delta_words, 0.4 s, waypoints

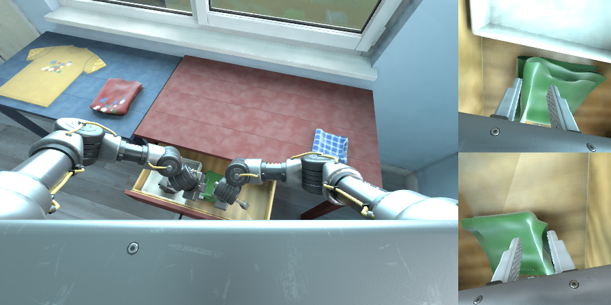R -33 804 217, -13 98 15, -27 11 -96, 36. L -118 804 242, 20 98 6, 27 -11 96, 36. Base. Head 0 61. Camera 1510, 0 88 48, 100 0 0

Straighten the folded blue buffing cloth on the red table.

R right 28 up 144 away 22 tipnear 5 tipleft 1 L left 12 up 144 away 32 tipnear 5 tipleft 2 B500500500 E500500
